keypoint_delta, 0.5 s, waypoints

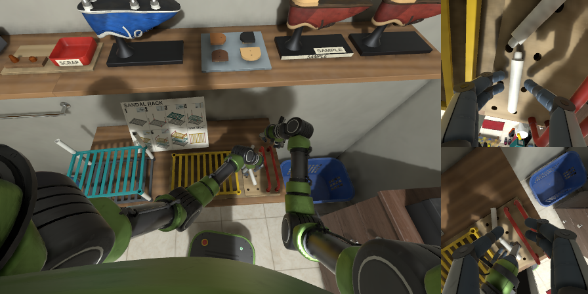R 242 785 468, 10 97 22, 92 -1 -39, 35, tips 0 -26 146, 12 25 146, -12 25 146. L 160 935 380, 0 100 -1, 97 0 25, 32, tips 0 25 146, 12 -24 146, -12 -24 146. Base. Camera 984, 0 87 49, 100 0 0

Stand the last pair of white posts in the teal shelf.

R500500500496500502505500498t500500499i500501500m500500500 L500510499469499493531500510t500459478i500535487m500535487 B500500500
